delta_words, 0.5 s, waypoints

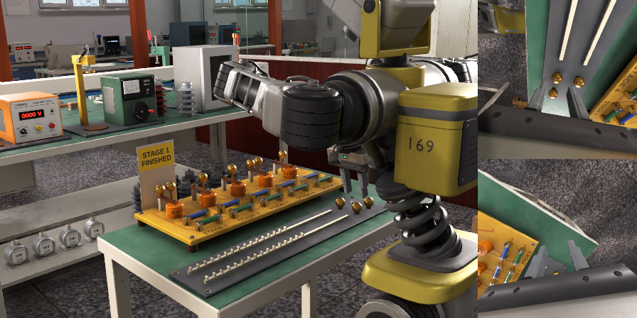R 385 335 1417, 0 100 0, 100 0 -6, 40. L 281 420 1190, 18 97 16, -65 0 76, 38. Base. Camera 483, -1 27 96, 100 3 0

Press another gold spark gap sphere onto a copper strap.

R right 7 tipaway 0 L right 4 down 7 ccw 2 B500500500
